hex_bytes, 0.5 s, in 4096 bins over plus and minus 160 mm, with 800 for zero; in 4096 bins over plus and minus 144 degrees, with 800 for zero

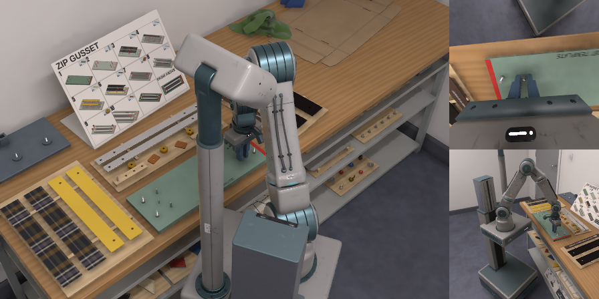R 59 1338 1263, 0 100 1, -75 0 -66, 12. Base. Camera 1379, 0 72 69, 100 0 0

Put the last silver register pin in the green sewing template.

690AAA6D3800800800DBE800800800
